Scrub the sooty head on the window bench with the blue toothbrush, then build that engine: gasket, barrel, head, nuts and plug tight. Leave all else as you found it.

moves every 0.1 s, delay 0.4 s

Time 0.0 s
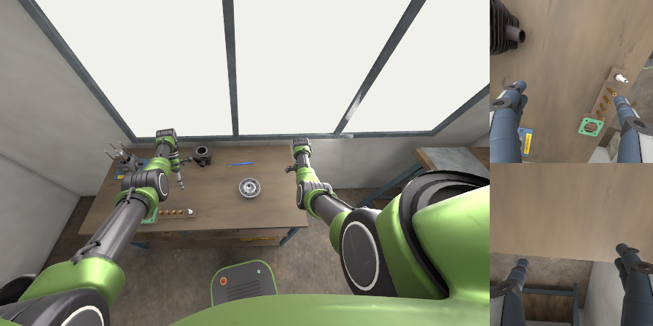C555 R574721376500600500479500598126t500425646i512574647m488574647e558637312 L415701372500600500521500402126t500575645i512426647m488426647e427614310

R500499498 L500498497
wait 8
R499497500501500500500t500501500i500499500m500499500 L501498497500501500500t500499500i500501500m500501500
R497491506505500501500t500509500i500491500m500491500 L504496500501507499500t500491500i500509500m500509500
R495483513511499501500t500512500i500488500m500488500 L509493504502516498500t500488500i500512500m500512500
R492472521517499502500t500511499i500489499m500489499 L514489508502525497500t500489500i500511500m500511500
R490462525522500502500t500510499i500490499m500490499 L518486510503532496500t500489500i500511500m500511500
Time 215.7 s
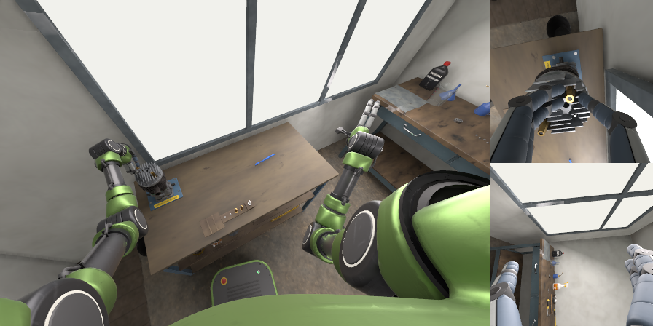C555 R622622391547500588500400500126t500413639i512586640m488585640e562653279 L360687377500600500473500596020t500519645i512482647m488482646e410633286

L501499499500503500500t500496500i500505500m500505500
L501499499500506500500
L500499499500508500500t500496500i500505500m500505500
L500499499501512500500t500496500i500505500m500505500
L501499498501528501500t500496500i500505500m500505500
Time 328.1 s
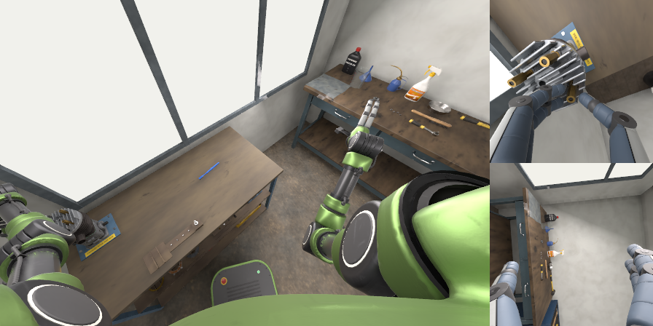C555 R622622392547500588500400500126t500413639i512586640m488585640e563653279 L293687298484598508529513405021t500519645i512482647m488481647e372612270

L501498500513435493500
L501499500512435491500
L500499500511435489500
L501500500510435488500
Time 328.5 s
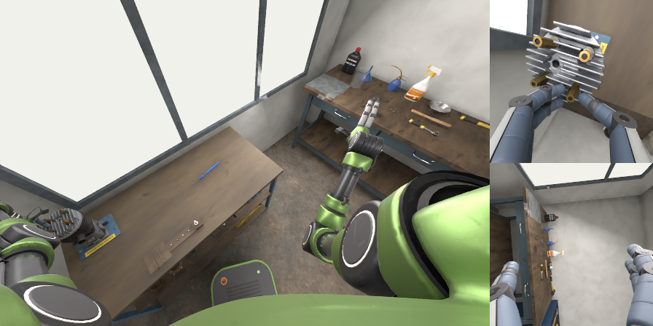C555 R622622392547500588500400500126t500413639i512586640m488585640e563653279 L294687298477597509591525467020t500519645i512482647m488481647e369610266

L500500500508434488500
L501500500506434488500
L500500500505434489500
L501500500504434491500
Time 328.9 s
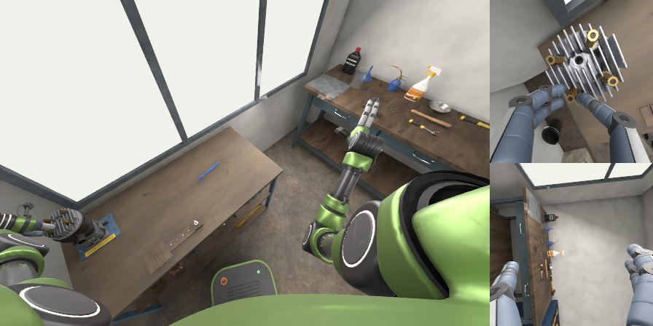C555 R622622392547500588500400500126t500413639i512586640m488585640e563653279 L293687298484598506588512545020t500519645i512482647m488481647e366610260

L501500500503433492500
L501500500502433494500
L501499500501433496500
L501500499501433497500
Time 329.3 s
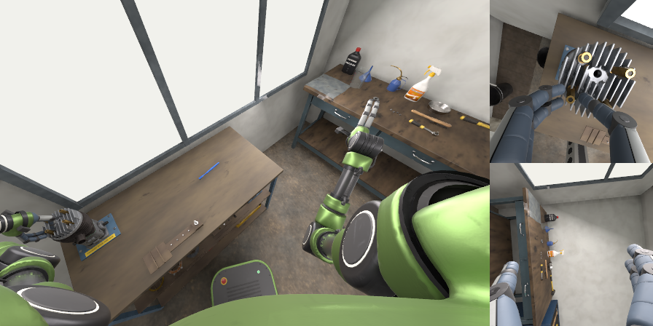C555 R622622392547500588500400500126t500413639i512586640m488585640e563653279 L293687298493600502538501592020t500519645i512482647m488481647e372620256

L501499500501436498500
L500499500501450499500
L500499500500467500500
L501500500500484500500
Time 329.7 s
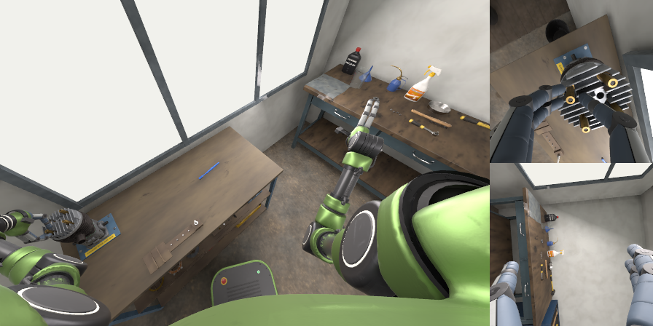C555 R622622392547500588500400500126t500413639i512586640m488585640e563653279 L293688298500600500450500587020t500519645i512482647m488481647e382631254

L501500499
L501500499500498500500
L501499499
hold
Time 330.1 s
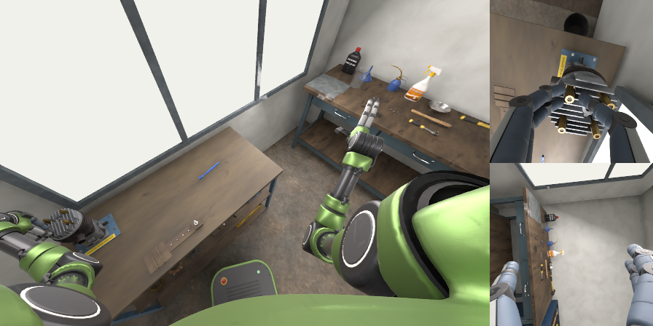C555 R622622392547500588500400500126t500413639i512586640m488585640e563653279 L292688298500600500421500561020t500519645i512482647m488481647e386634255

hold
L501499499500503500500t500496500i500504500m500505500
L501499499500506500500t500495500i500505500
L501499499500508501500i500505500m500506500
L502499499500512501500t500495500i500505500m500506500
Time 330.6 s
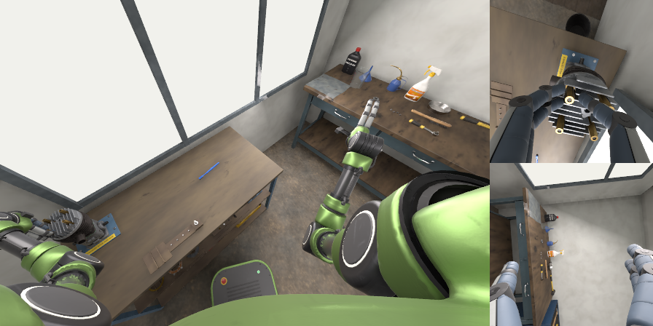C555 R622622392547500588500400500126t500413639i512586640m488585640e563653279 L292688298500600500420500560020t500519645i512482647m488481647e387634256

L502499499500528501500t500495500i500505500m500506500
L502499499500547501500t500495500i500506500m500506500
L502498499500561502500t500501500i500500499m500506500
L502498499501566503500t500496498i500503498m500503498
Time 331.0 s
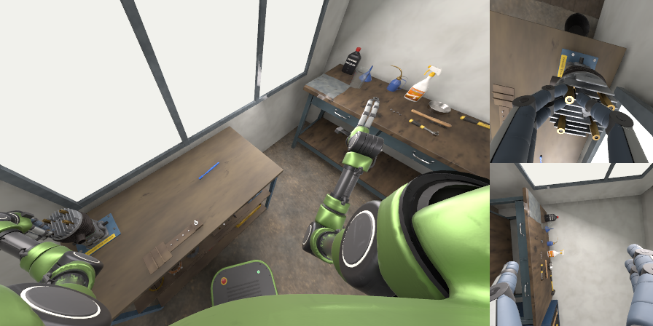C555 R622622392547500588500400500126t500413639i512586640m488585640e563653279 L292688298500600500425500566011t500515645i512487647m488487647e386634255

L502498499501567505500t500489495i500507497m500505497
L502498499500567506500t500483492i500512495m500510494
L502497499499567508500t500483492i500513495m500511495
L502497498497567509500m500511495
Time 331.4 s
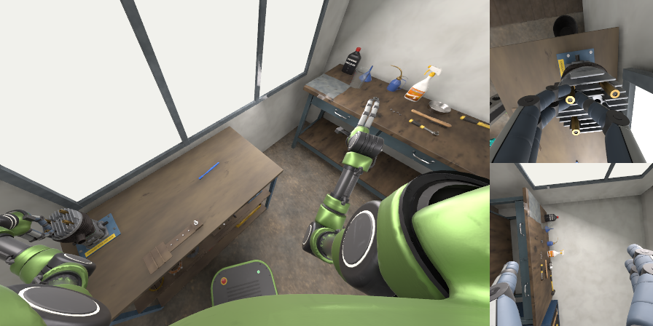C555 R622622392547500588500400500126t500413639i512586640m488585640e563653279 L293688298498600499481500598004t500513646i512490646m488494647e380629254

L502497498496566511500
L502497498495566512500t500485493i500512494
L501498498493566512500i500513494
L501497498491566512500
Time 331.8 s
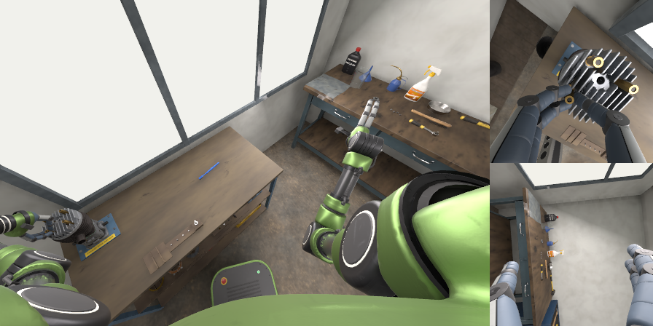C555 R622622392547500588500400500126t500413639i512586640m488585640e563653279 L293688298491600503550502587000t500510645i512492646m488494645e370617256

L501497498489566511500
L500497498487566510500
L499497499486566507500
L499497499485566505500
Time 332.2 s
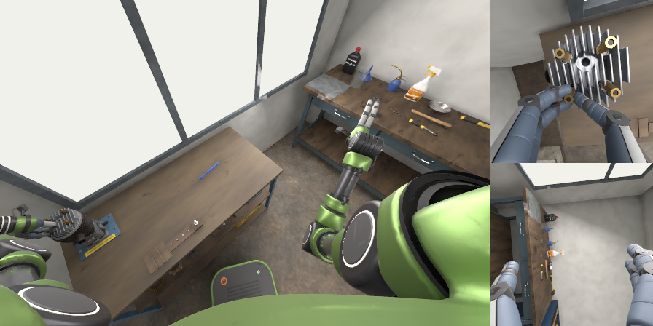C555 R622622392547500588500400500126t500413639i512586640m488585640e563653279 L294688298481598508595516525000t500510644i512492647m488495645e366609262

L499496500485566503500
L498496500484566501500
L498496501485566500500
L498496501486567498500
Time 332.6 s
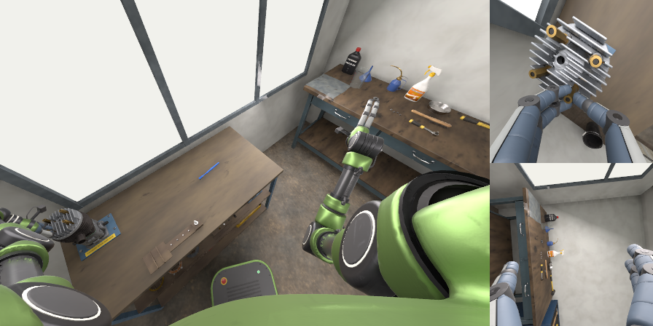C555 R622622392547500588500400500126t500413639i512586640m488585640e563653279 L294688298479597511582524447000t500510644i512492646m488495646e368608267

L499496501488567498500
L499496501489567498500
L500496501491567498500
L500496501493568498500
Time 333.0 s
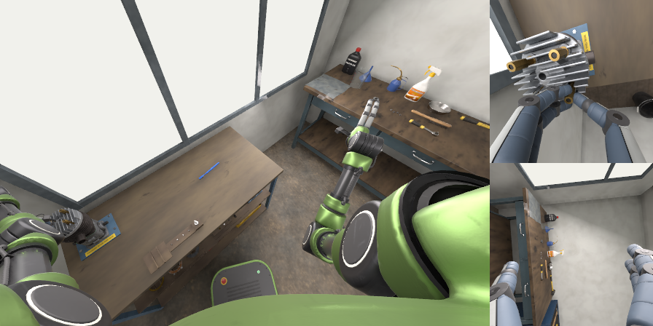C555 R622622392547500588500400500126t500413639i512586640m488585640e563653279 L293688297488599509518511402000t500510644i512493646m488495646e373613271

L500496501495568498500
L500496501497568498500i500512494m500508496
L501496501498568498500
L501496501499564498500
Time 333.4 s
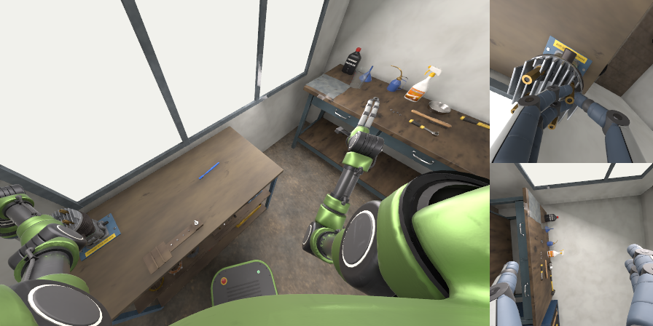C555 R622622392547500588500400500126t500413639i512586640m488585640e563653279 L293688298499600503434501425000t500511645i512493646m488496645e382624268

L501496500500545499500
L501495500501523501500m500505497
L501496500501508501500i500512495m500507496
hold
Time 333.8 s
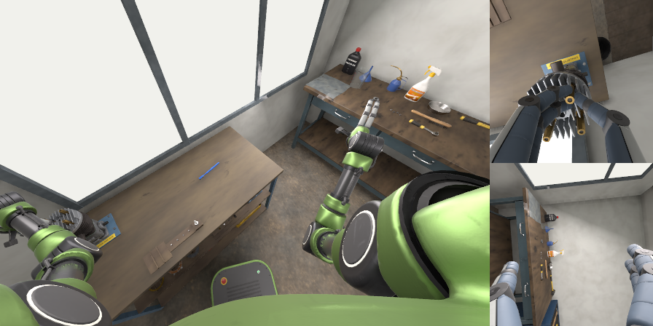C555 R622622392547500588500400500126t500413639i512586640m488585640e563653279 L293688298504600499401504486000t500511645i512492646m488497645e386631261

hold
Li500512495
Lt500490495i500507496m500501498
Lt500500499i500498499m500491501
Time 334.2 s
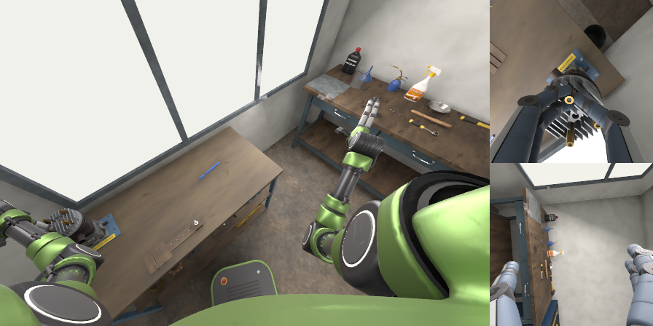C555 R622622392547500588500400500126t500413639i512586640m488585640e563653279 L293688298504600497401504516000t500511645i512492646m488498645e387632260

Lt500508501i500491500m500485502
Lt500509501i500491500m500484502
Li500493500m500485502
L501498499t500503500i500497501m500494501
Lm500499500
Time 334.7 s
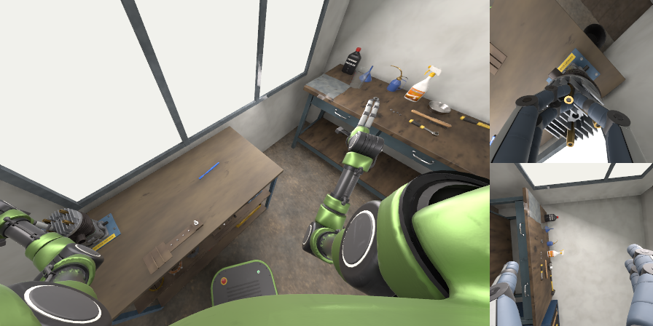C555 R622622392547500588500400500126t500413639i512586640m488585640e563653279 L292688298504600498401504516006t500513645i512487646m488493645e386632260

Lm500502500
Li500501500
hold
hold
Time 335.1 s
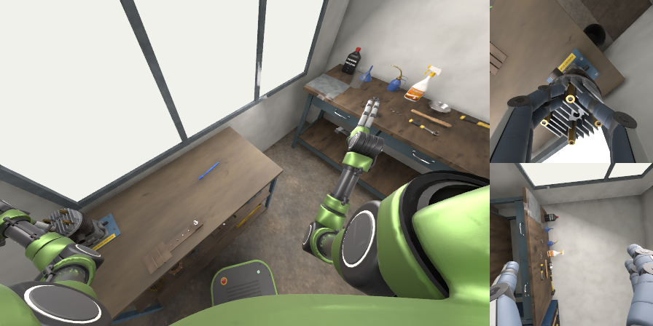C555 R622622392547500588500400500126t500413639i512586640m488585640e562653279 L292687298504600498401504516022t500520645i512481647m488480647e386632260

hold
hold
L501499498500495501500
L501499498500489501500
L502498499500474502500
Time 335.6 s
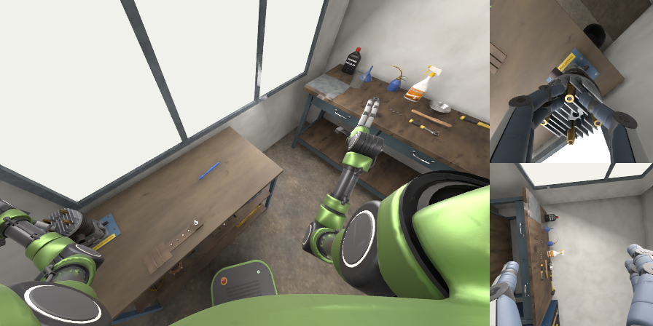C555 R622622392547500588500400500126t500413639i512586640m488585640e563653279 L292688298504600498401504516021t500520645i512482647m488482646e386632260

L502498499500460503500
L502498499501447504500
L502498498502439504500
L501497498503435505500
L501498498504433505500
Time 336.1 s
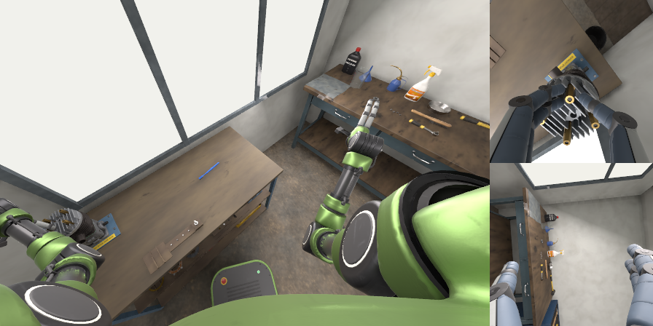C555 R622622392547500588500400500126t500413639i512586640m488585640e563653279 L292687298502600499401502490021t500520645i512482647m488482646e386632262

L502498498506433505500
L502497498508433505500
L503496498510433505500
L503496497511434504500
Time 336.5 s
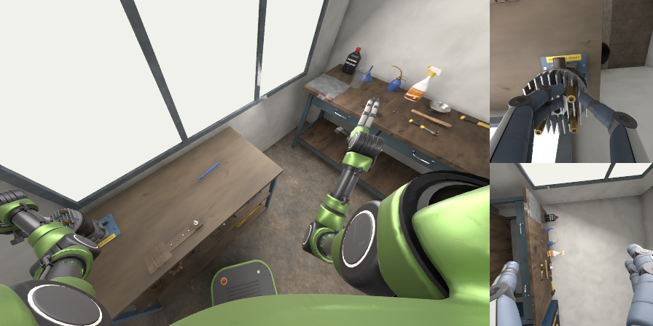C555 R622622392547500588500400500126t500413639i512586640m488585640e563653279 L293687298498600502428500431021t500520645i512482647m488482646e381625267

L503500498513434503500
L503502498513438502500
L503502498509456501500
hold
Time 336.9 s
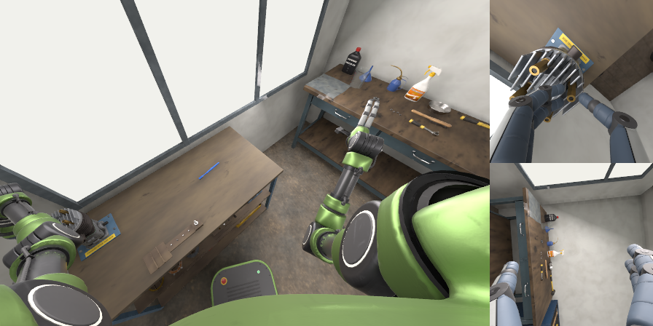C555 R622622392547500588500400500126t500413639i512586640m488585640e563653279 L293687298488599507500507400021t500520645i512482647m488482646e374614270

L502500498502493500500t500500501
hold
hold
hold
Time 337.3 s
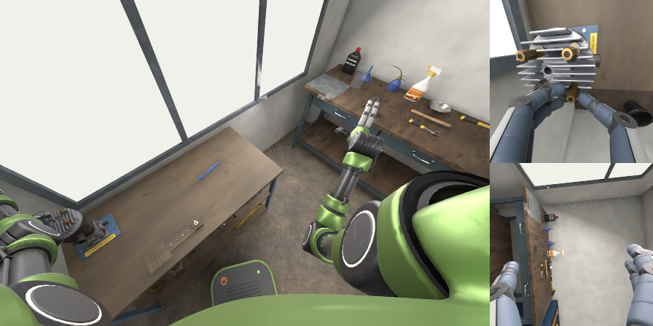C555 R622622392547500588500400500126t500413639i512586640m488585640e563653279 L293688298480597509561520423020t500519645i512482647m488482646e370609269

L501501500500503500500t500496500i500505500m500504500
L501501500499505500500t500495500i500506500m500505500
L501500500498508500500t500495500i500506500m500505500
L500499499497511500500t500496500i500506499m500505500
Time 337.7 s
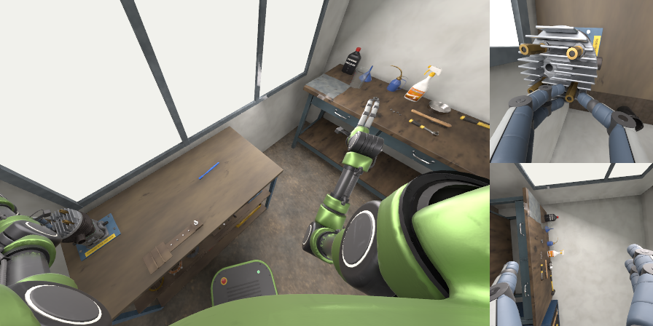C555 R622622392547500588500400500126t500413639i512586640m488585640e562653279 L293687297480597510563521425019t500518645i512482647m488482646e369610269

L500499499495523500500t500501500i500506500m500505500
L499499499492537499500i500505500m500505500
L499499499490551498500i500505500m500502500
L499499499488560497500t500495498i500503498m500502498
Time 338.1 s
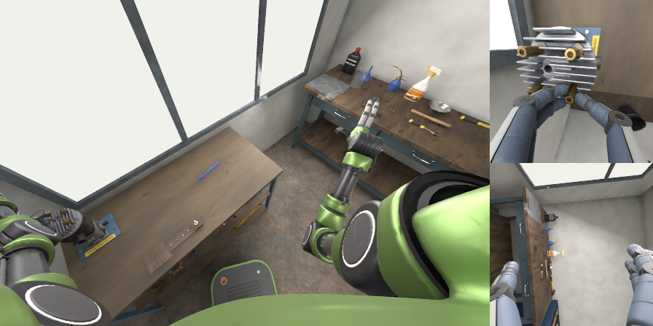C555 R622622392547500588500400500126t500413639i512586640m488585640e563653279 L293688298481598509558519421009t500513645i512488647m488487647e369609269

L499499499488564496500t500486494i500509495m500508496
L499498499489566496500t500479490i500515492m500514493
L499498500492566496500t500480490i500516493m500514494
L499497501494567496500i500515492
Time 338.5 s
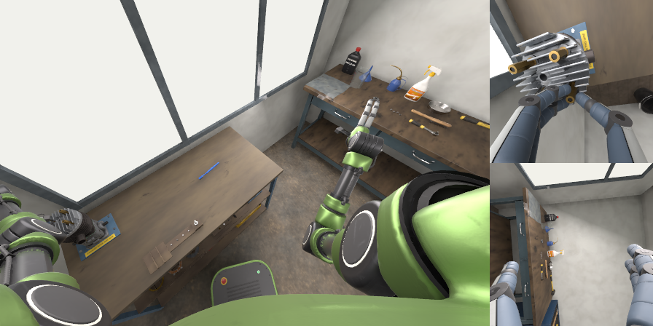C555 R622622392547500588500400500126t500413639i512586640m488585640e563653279 L293688298487599508516510402007t500515646i512491648m488491647e373613271

L499497501495567496500i500515493
L501498502497567497500
L502498501499567497500
L502497501500564497500
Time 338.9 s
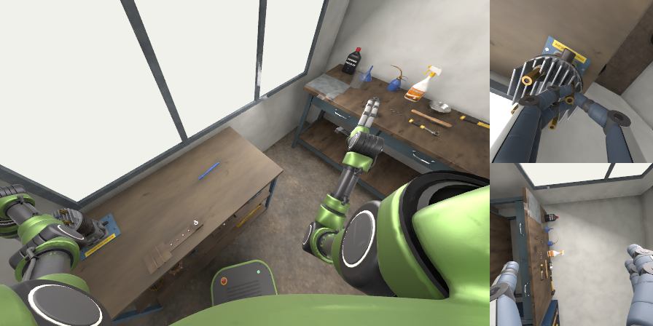C555 R622622392547500588500400500126t500413639i512586640m488585640e563653279 L292688298498600502434500425000t500510644i512496645m488496644e381624268

L502497500500546498500
hold
L502497499502509500500
hold
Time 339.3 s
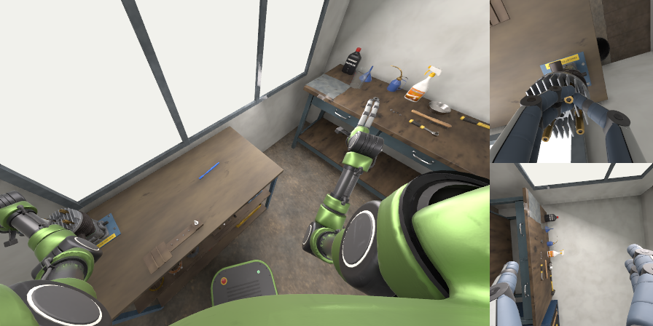C555 R622622392547500588500400500126t500413639i512586640m488585640e563653279 L292688298503600498400503495000t500510643i512496644m488498644e386631261

hold
hold
Lt500489495i500508496m500502498
Lt500501500i500496500m500491501
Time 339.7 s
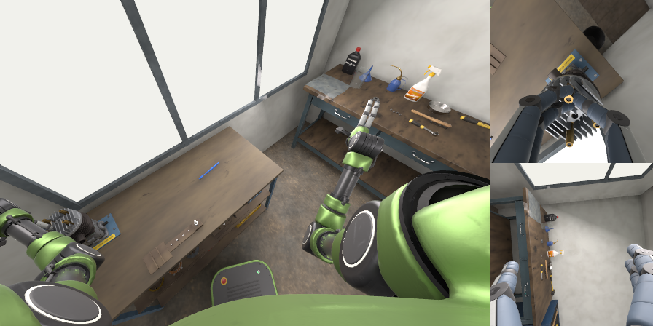C555 R622622392547500588500400500126t500413639i512586640m488585640e563653279 L292688298503600497401503516000t500509643i512494645m488499644e387632260

Lt500510502i500488501m500483502
Lt500512502i500487501m500482503
Lt500510502i500488502m500481504
Lt500504501
Li500499500m500498500
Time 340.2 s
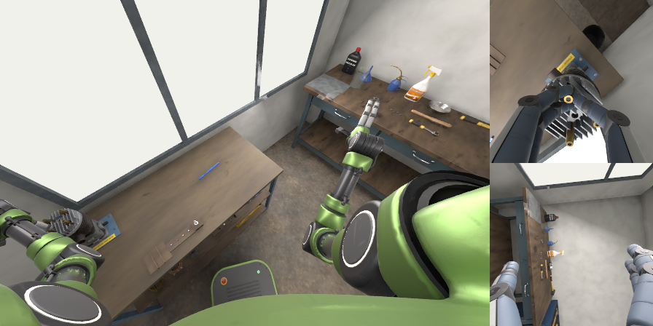C555 R622622391547500588500400500126t500413639i512586640m488585640e563653279 L292688298503600498401503516002t500512644i512490645m488495643e387632260

Li500502500m500502500
hold
L501498500m500502500
L502493499
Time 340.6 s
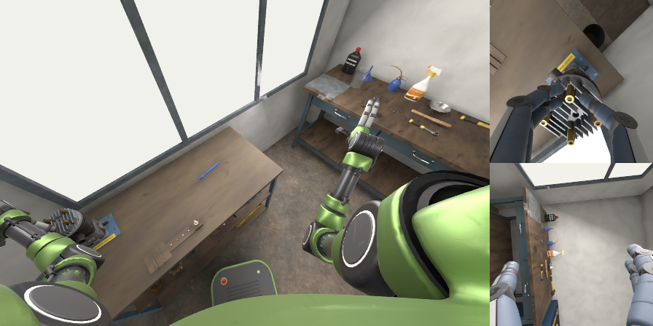C555 R622622392547500588500400500126t500413639i512586640m488585640e562653279 L292688298503600498401503516025t500521646i512479647m488478647e386633260

L502487499
L502478499
L501471499
L500468499
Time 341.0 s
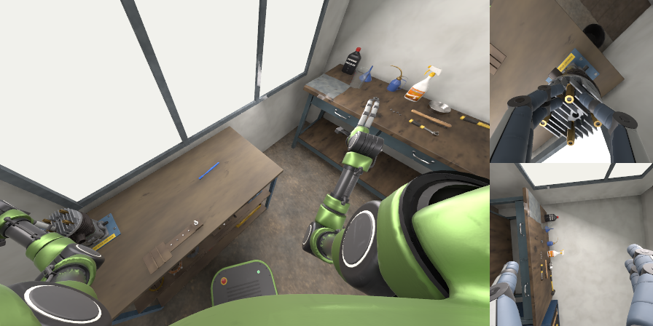C555 R622622392547500588500400500126t500413639i512586640m488585640e563653279 L292688298503600498401503516023t500521646i512481647m488480647e387633260

L501470499
L501480499
L501490499500500499500
hold
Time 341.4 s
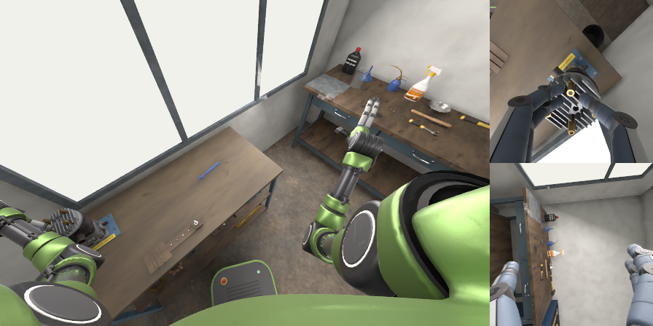C555 R622622392547500588500400500126t500413639i512586640m488585640e563653279 L292680298503600498401503516023t500521646i512481647m488481647e386632260

hold
B501500500
B506503499
B514507499
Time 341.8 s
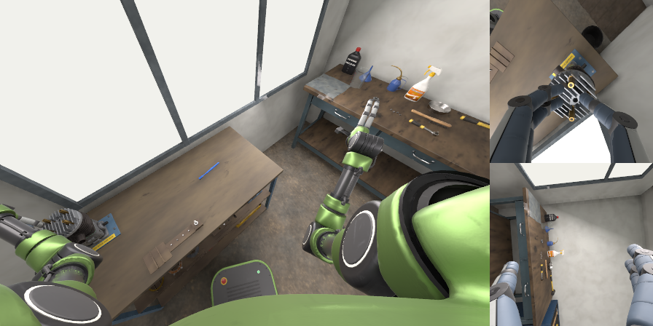C555 R622622392547500588500400500126t500413639i512586640m488585640e563653279 L292674298504600498401504516023t500521646i512481647m488481647e385631260

L500500501 B517508499
B512505499
hold
hold
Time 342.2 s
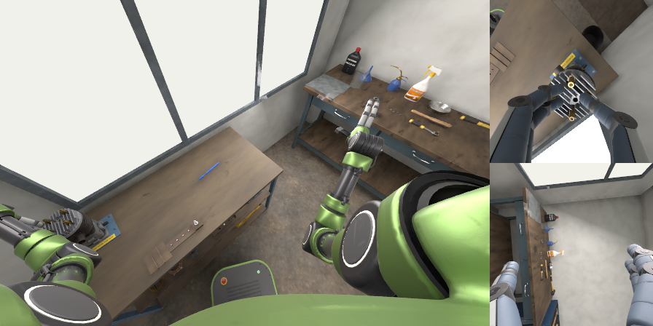C554 R622622392547500588500400500126t500413639i512586640m488585640e561653281 L291673299503600498401504516023t500521646i512481647m488481647e383631262

hold
hold
hold
hold
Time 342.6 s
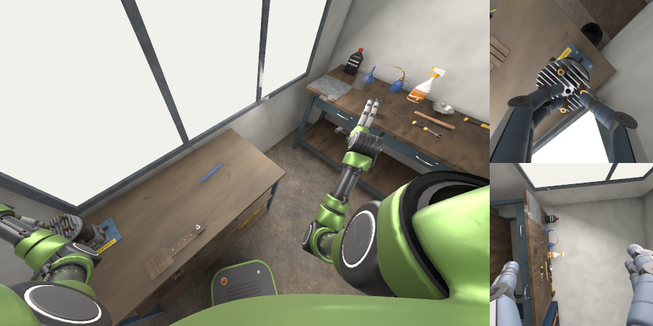C555 R623622391547500588499400500126t500413639i512586640m488585640e565652276 L293675297504600497401505516023t500521646i512481647m488481647e387631257

hold
hold
hold
hold
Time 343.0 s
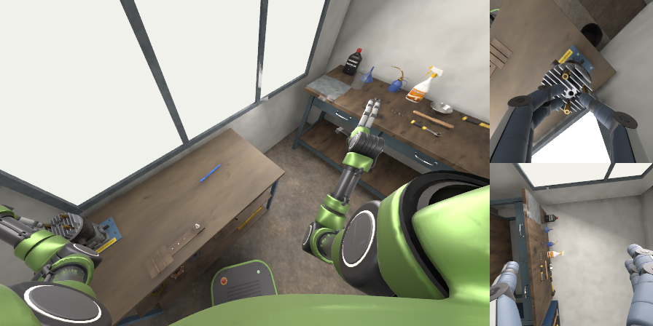C555 R622622392547500588500400500126t500413639i512586640m488585640e562653281 L292673299504600498401504516023t500521646i512481647m488481647e384631262

hold
hold
L501499500503493499500
L501499501506485498500
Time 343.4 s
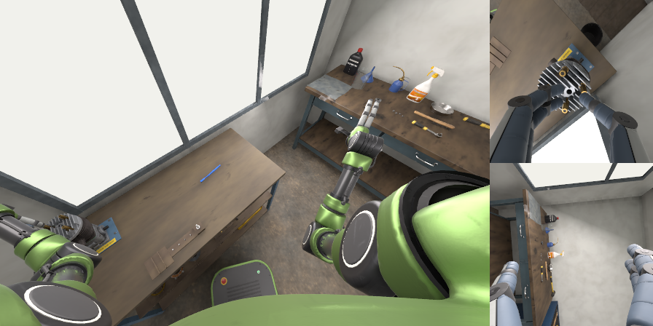C555 R622622391547500588500400500126t500413639i512586640m488585640e563653278 L292674298504600498401504516023t500521646i512481647m488481647e385631260

L501499501510476497500
L501498501512470496500
L501498500513466496500
L501497500514464495500
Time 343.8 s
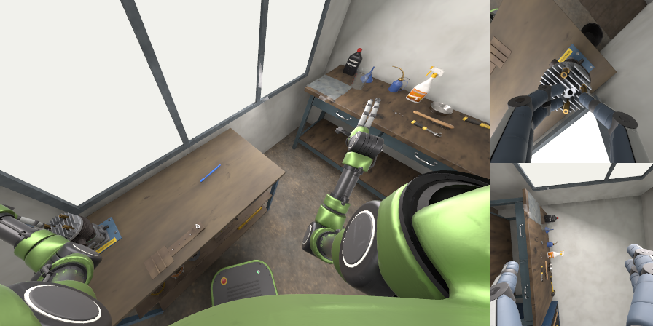C555 R622622392547500588500400500126t500413639i512586640m488585640e562653279 L292674298504600500401504512023t500521646i512481647m488481647e385631260

L502498501514464495500
L502498502513464495500
L502499503513464495500
L501499503513464495500
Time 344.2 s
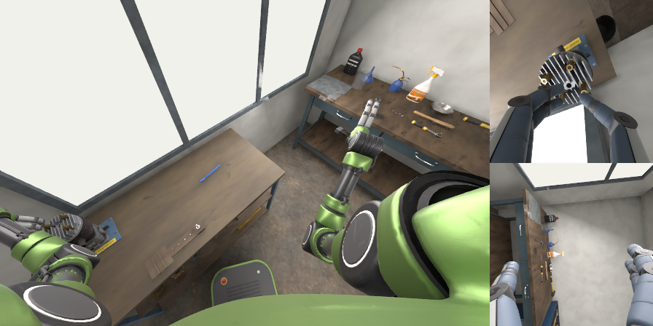C555 R622622392547500588500400500126t500413639i512586640m488585640e563653279 L292674299506598516403510477023t500521646i512481647m488481647e384631259

L501499502513464495500
L501499502512464494500
L502500502512463494500
L501500503512463494500
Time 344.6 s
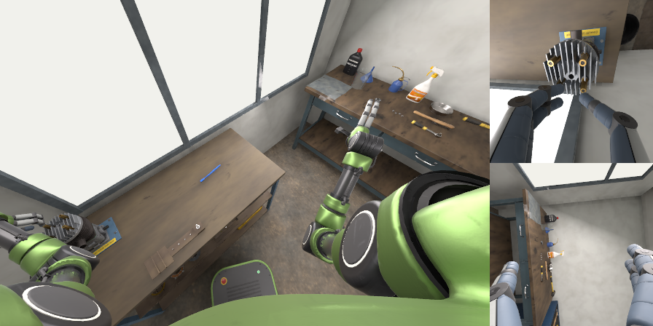C555 R622622392547500588500400500126t500413639i512586640m488585640e563653279 L293673301500593536426524437023t500521646i512481647m488481647e384631258

L502500503512464494500
L501499503512464494500
L501499503512464494500
L501499504511463494500
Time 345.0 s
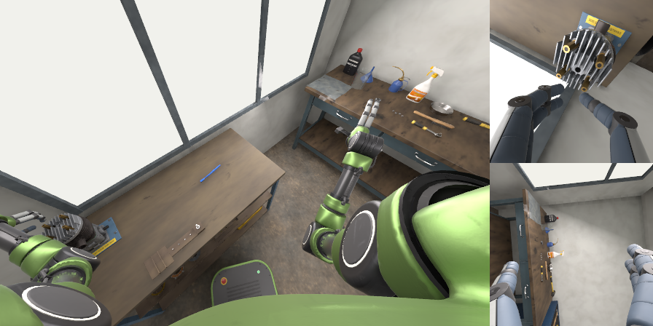C555 R622622392547500588500400500126t500413639i512586640m488585640e563653279 L292673302487587547462539416023t500521646i512481647m488481647e385632258

L502499504511463494500
L502499504511463494500
L502499504511464494500
L502499504511464494500
